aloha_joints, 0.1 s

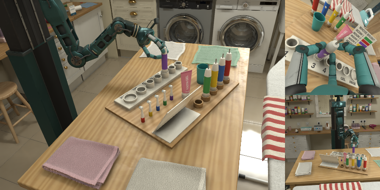R joints -23 4 125 0 -64 107, 552 100 160, 81 -33 -48, -34 -94 7, 27, tips 0 -27 152, 17 10 151, -17 10 151. Torso joints 692. Base. Camera 840 -862 635, -32 75 -58, 94 34 -8
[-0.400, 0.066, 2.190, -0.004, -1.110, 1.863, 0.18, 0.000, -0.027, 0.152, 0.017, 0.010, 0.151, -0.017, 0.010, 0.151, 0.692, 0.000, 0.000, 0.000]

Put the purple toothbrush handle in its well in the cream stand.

[-0.401, 0.053, 2.170, -0.004, -1.079, 1.864, 0.08, 0.000, -0.012, 0.146, 0.015, 0.001, 0.148, -0.014, 0.001, 0.148, 0.692, 0.000, 0.000, 0.000]
